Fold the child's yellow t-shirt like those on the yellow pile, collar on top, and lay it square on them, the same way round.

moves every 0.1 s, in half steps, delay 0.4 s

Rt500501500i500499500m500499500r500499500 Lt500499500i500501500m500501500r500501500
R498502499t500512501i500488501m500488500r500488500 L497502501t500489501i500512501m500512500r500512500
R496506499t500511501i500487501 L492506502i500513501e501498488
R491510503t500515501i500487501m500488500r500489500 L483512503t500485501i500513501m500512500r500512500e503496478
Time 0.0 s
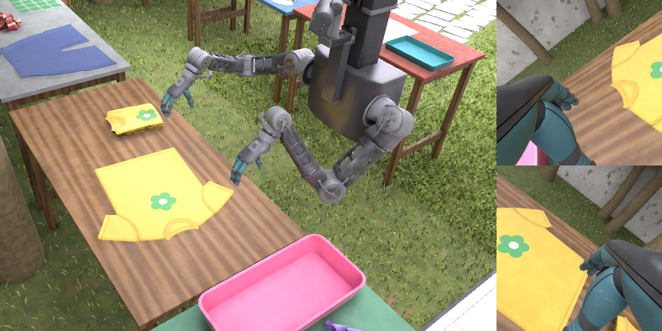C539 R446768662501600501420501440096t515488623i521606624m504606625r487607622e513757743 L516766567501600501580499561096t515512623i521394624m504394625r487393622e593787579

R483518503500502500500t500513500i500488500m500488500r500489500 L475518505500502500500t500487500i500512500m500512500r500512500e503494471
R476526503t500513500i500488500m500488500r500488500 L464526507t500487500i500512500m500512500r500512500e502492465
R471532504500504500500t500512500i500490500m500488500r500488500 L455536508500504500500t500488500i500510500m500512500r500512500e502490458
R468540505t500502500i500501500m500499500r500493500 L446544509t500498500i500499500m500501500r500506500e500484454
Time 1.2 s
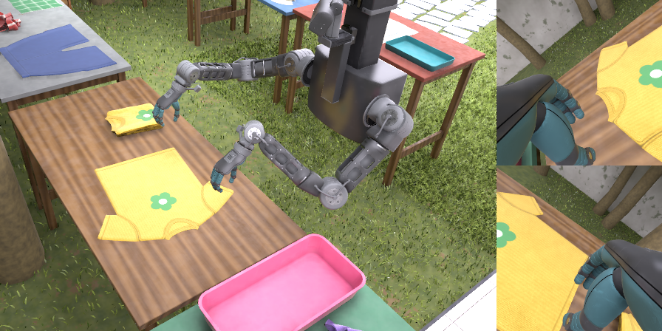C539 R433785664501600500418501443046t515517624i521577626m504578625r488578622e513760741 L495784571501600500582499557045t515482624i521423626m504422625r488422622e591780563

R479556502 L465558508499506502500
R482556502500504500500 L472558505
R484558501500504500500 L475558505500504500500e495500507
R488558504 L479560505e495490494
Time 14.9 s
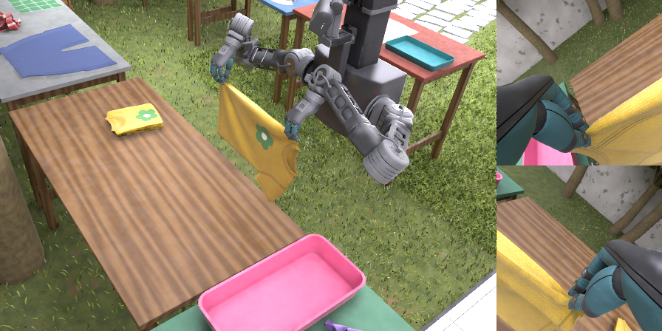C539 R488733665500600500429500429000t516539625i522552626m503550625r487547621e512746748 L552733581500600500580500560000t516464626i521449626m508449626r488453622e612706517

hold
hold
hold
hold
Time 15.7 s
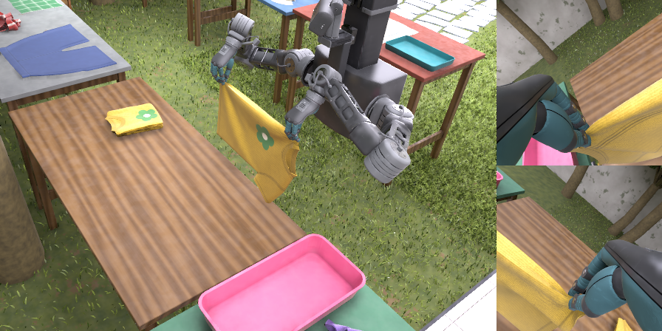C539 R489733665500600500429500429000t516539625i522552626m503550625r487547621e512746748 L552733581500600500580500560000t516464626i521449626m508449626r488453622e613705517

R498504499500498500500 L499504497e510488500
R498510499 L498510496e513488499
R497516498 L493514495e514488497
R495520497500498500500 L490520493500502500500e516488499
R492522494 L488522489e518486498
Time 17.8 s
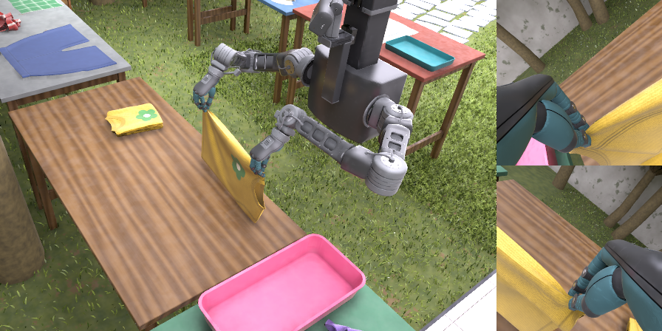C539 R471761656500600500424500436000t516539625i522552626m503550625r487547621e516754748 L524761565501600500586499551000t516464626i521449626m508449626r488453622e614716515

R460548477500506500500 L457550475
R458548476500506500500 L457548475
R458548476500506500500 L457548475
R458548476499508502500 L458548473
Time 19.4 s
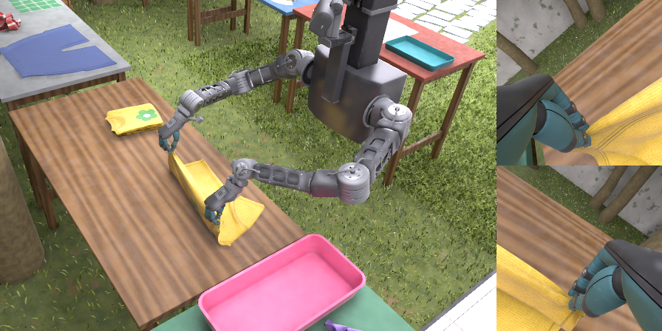C539 R437802637501600500413501451000t515539625i522552626m503550625r487547621e507768726 L489802545500600500587500549000t516464626i521449626m508449626r488453622e596735525

R465542481 L464542478
R466538482 L469538481
R470532484 L470532484
R476528486 L473528486
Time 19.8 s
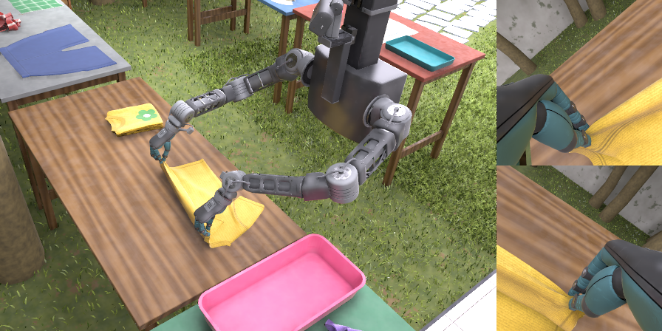C539 R429812632501600500413501451000t515539625i522552626m503550625r487547621e506772717 L480812540500600500587500549000t516464626i521449626m508449626r488453622e589741531

R479526488 L476524489
R482522490 L481520489
R484516491 L485516490
R487512494 L488512492
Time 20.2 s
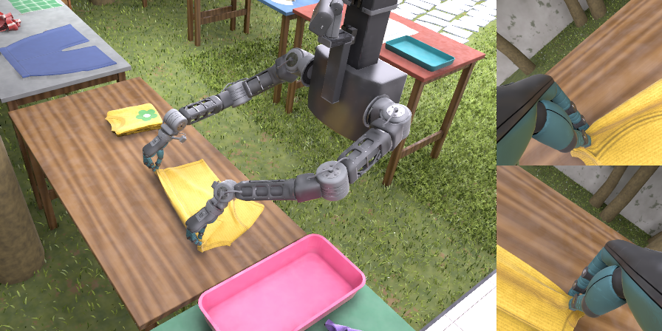C539 R422820629501600500413501451000t515539625i522552626m503550625r487547621e504773709 L474820537501600500587499549000t516464626i521449626m508449626r488453622e583745538

R491508496 L491508496
R495506497 L494506498
hold
hold
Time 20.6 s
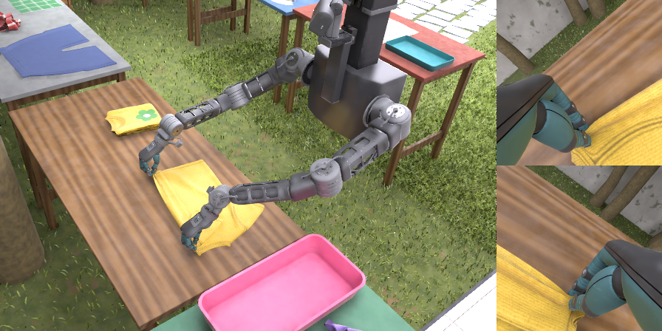C539 R419824627500600500413501451000t515539625i522552626m503550625r487547621e503774704 L470824535500600500587500549000t516464626i521449626m508449626r488453622e579748544

hold
hold
hold
hold
Rt505537481i497478489m501492495r500504501 Lt504461480i498521490m497511494r500497500
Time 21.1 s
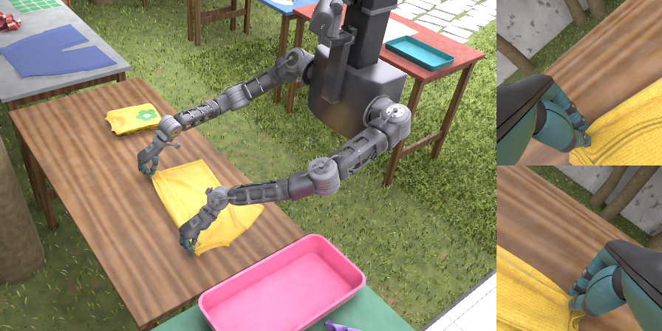C539 R418825626500600500413500451000t515539625i522552626m503550625r487547621e503774702 L469825534500600500587500549000t516464626i521449626m508449626r488453622e577748547

Rt501512494i499499498m501506499r499512501 Lt501485493i499502498m497497498r499488501
Rt500488499i499515500m500520501r499522501 Lt499509498i500484500m497482500r499479500
Rt500481500i499519499m501517500r500523501 Lt499516499i500480499m498481500r500479500
Rt500476501i499519498m501518500r501514499 Lt499520500i500479498m498481500r501486499
Rt500487501i500510499m501508500r501506499 Lt500512500i500488499m499492499r501493499
Rt500496500i500502500m500504500 Lt500504500i500497500m499498500
Rt500501500 Lt500499500
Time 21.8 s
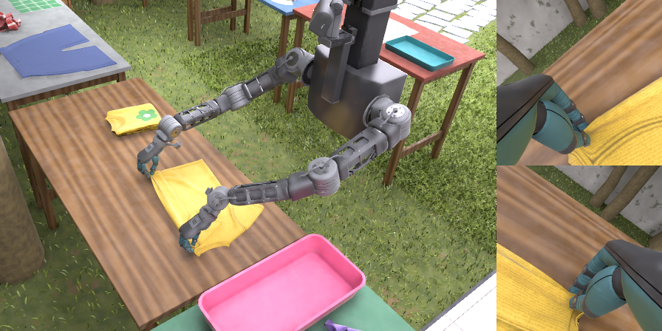C539 R418825626500600500413500451002t515541623i521557626m503557625r487558622e503774702 L469825534500600500587500549003t516462624i521445626m506443625r487442623e578748547

hold
hold
hold
hold
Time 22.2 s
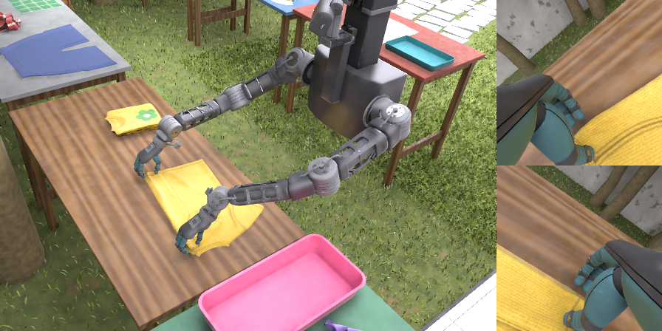C539 R418825626500600500413500451039t515520624i521574625m504573625r488572622e503774702 L469825534500600500587500549038t515480624i521426625m504427625r488428621e578748547

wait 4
R500496500 L501494498
R499488502 L501488498
R498476503 L502478497e505482486
R498468503 L501470498
R498464503 L501462496
R499464502 L502464497
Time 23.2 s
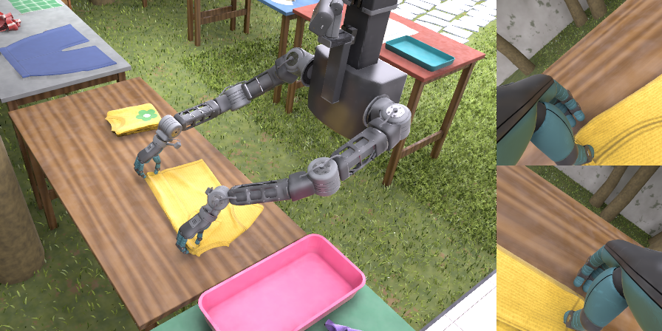C539 R418825626500600500413500451037t515521624i521572625m504573625r488572622e503774702 L469824534500600500587500549036t515479624i521427625m504428625r488428621e578748546

R498468503 L504468498
R498476503 L503476499
R499486502 L501486498
hold
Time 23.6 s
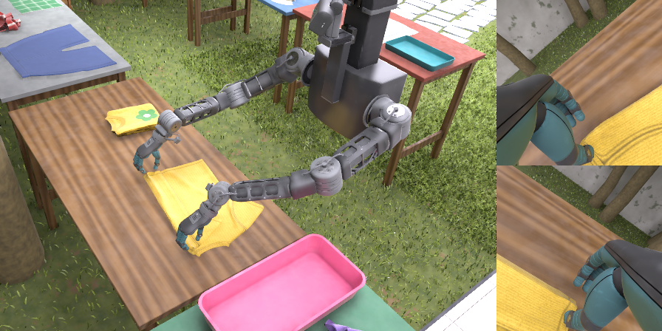C539 R418818627500600500413500451037t515521624i521572625m504573625r488572622e502772704 L469818533500600500587500549036t515479624i521427625m504428625r488428621e579745543

hold
hold
R503500502t500502500i500497500m500497500r500497500 L504498505t500499500i500501500m500502500r500502500
R508498503t500505500m500498500 L508498510t500497500m500501500
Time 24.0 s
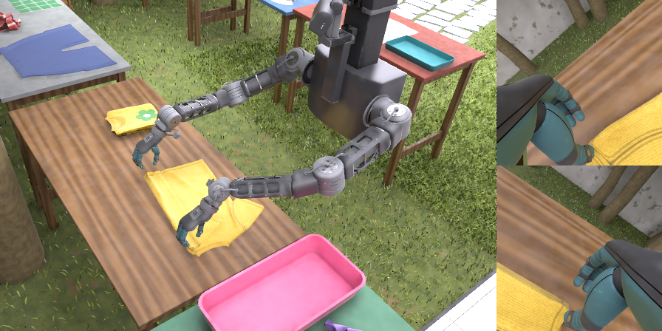C539 R417814627500600500413500451037t515521624i521572625m504573625r488572622e501771704 L470814533500600500587500549036t515479624i521427625m504428625r488428621e580742541

R514496507t501515497i500492498m500496499r500498500 L516496516t501488498i500506499m501504499
R522494510t500505499i500497499m500498499 L525494524t500497500i500502500m500501500
R530492516t499498500i500501500m500499500 L535490534t501490498i500506499m500504499e527486468
R540492520 L543490544t500506502i500498501m500499501
R547494523 L550492554t500505501m500499500
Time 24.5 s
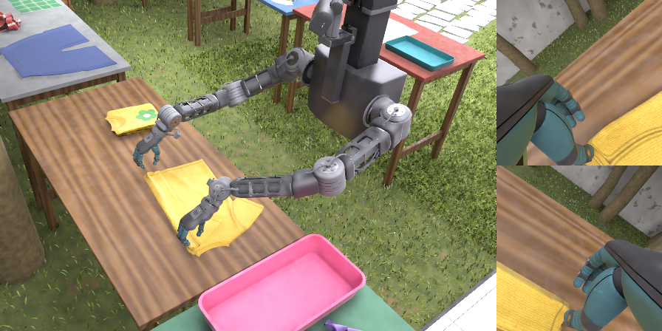C539 R418814628500600500413500451033t515523624i521570625m504571625r488570622e502771705 L471813534500600500587500549034t515478624i521428625m504429625r488429621e581742540

R552494526e517494556 L554494559
R554496527500498500500 L558496564501498498500m500499500
R556496529 L558498564
R556500529 L558500567e523500484
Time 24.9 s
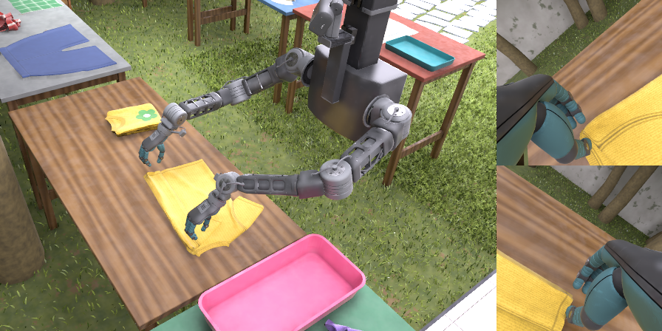C539 R424812630500600500413500451028t515526624i521569625m504570625r488570622e504772711 L477812541500600500587500549022t516470623i521433625m504432625r488429621e586740534

R557502530 L561500566e519500486
R561504532 L564504573e517504490
R564508534 L568508578e513512495
R567512536 L570516585500500500500e507516500
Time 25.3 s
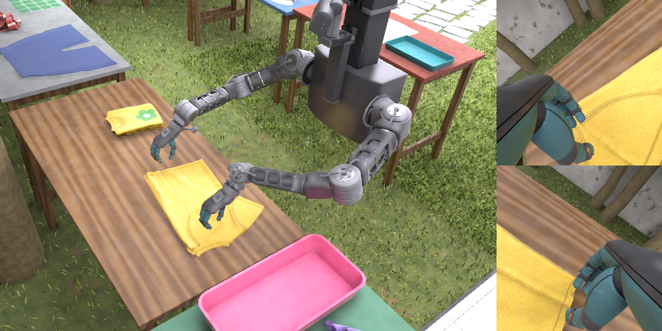C539 R435811636500600500413500450030t515524624i521569625m504570625r488570622e508771723 L489810553500600500587500550031t515476624i521430626m504430625r488429621e592740529

R569518538 L572522589e501520506
R570524536 L569526586
R562530533 L563530577
R550534527 L551534560
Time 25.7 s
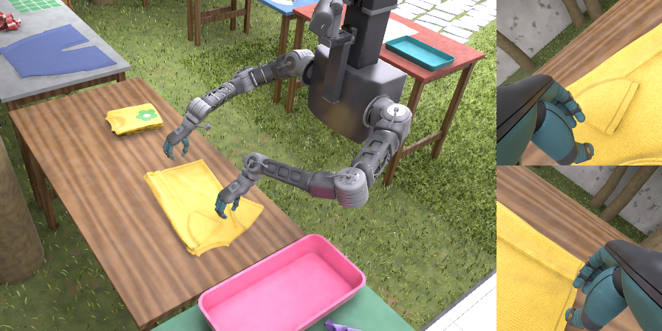C539 R447812642500600500413500450030t515524624i521569625m504570625r488570622e513768734 L502811568500600500587500550031t515476624i521429626m504430625r488429621e596741526

R534534521 L538536543
R521536512 L523538526e496520512
R512540508 L514540512e495514511
R505540503 L507538505
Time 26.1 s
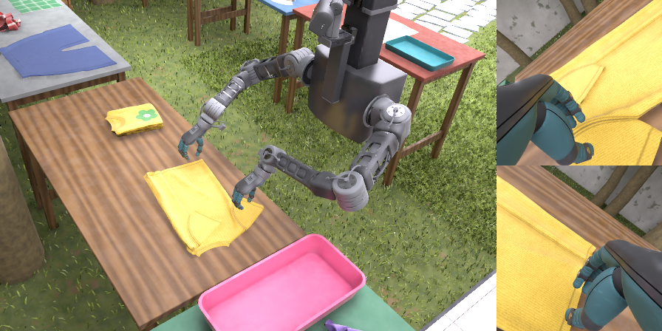C539 R461816650500600500413500450030t515524624i521569625m504570625r488570622e520763745 L516816585499600500587500550032t515476624i521429626m504430625r488429621e596747528

R502534501 L505532503
R502522501 L503522502
R501514503 L500514500
R500506500
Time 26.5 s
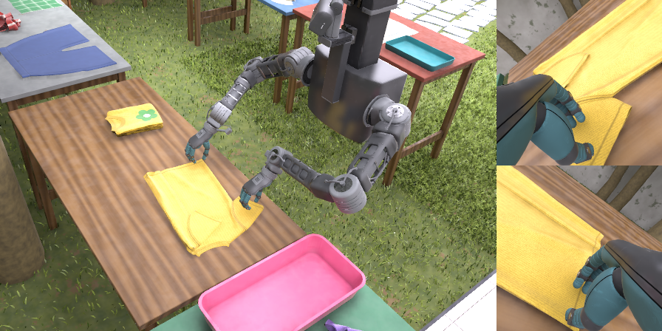C539 R466824653500600500413500451030t515524624i521569625m504570625r488570622e525764748 L522824591500600500587500550032t515476624i521429626m504430625r488429621e595751531

R500504500
hold
Li501499500
Rt500504501i500497501m500496501r500495500 Lt500495500i501505500m500504500r500504500
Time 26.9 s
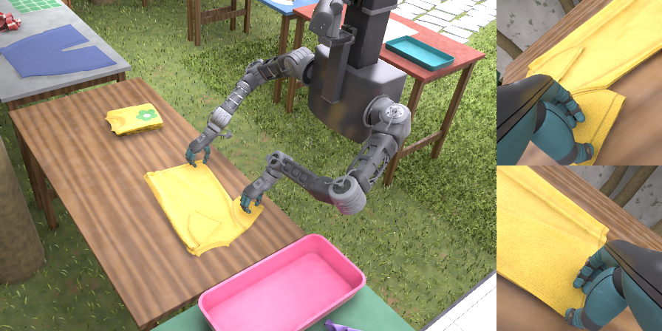C539 R467829653500600500413500451030t515524624i521569625m504570625r488570622e526766747 L523828592500600500587500550032t515477624i521430625m504430625r488429621e596754532

hold
R502504501501498498500t500504500i500496500m500495500r500495500 Lm500504500r500504500
Rt500506500i500494500m500494500r500494500 Lt500495500i500505500m500504500r500504500
Rt500506500i500494500m500494500r500495500 Li500505500m500504500r500504500
Rt500505500i500495500m500495500r500494500 Lt500495500i500505500m500504500r500504500
Rt500506500i500494500m500494500r500494500 Lt501495500i500506500m500504500r500504500
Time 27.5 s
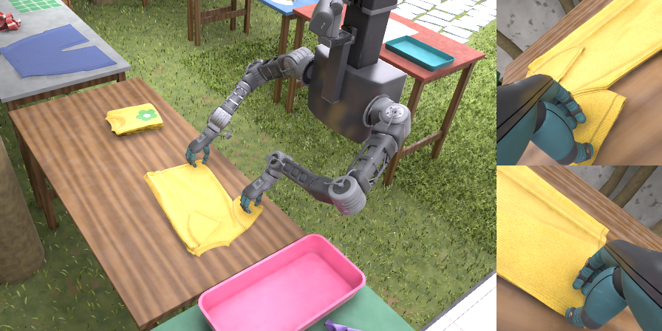C539 R466829653499600500413499451026t515526625i521567626m504567626r488566622e526766747 L522828592500600500587500550027t515475624i521433625m504433625r488432621e596754532

Rt500506500i500494500m500494500r500494500 Lt501495500i500506500m500504500r500504500
Rt500506500i500494500m500494500r500494500 Lt500495500i500506500m500504500r500504500
Rt500506500i500493500m500494500r500494500 Lt500495500i500507500m500504501r500504500
Rt500507499i500493499m500494499r500494500 Lt500495500i499507500m500504501r500504500
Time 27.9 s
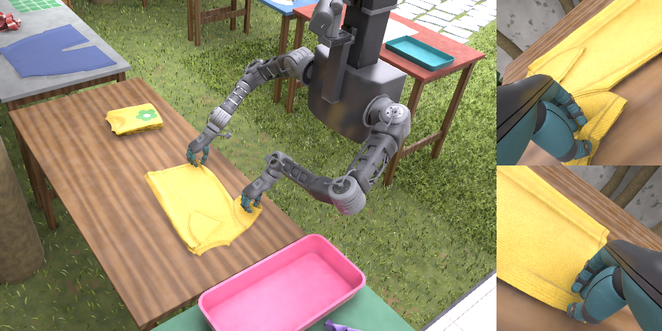C539 R466829653500600500414500450015t515532625i521562626m504561626r488561622e526766747 L522828592500600500587500550019t514472624i521437626m504437625r488436621e596754532

Rt500508499i500492498m500493499r500494500 Lt500494500i499507499m500505500r500504500
Rt500506499i500493498m500493499 Lt500494500i500508498m500506500r500504500
Rt502520493i499488496m501494497 Lt500494499i500506498m500506499r500504500
Rt504536483i498479491m502490494 Lt500497499m500506499r500504500
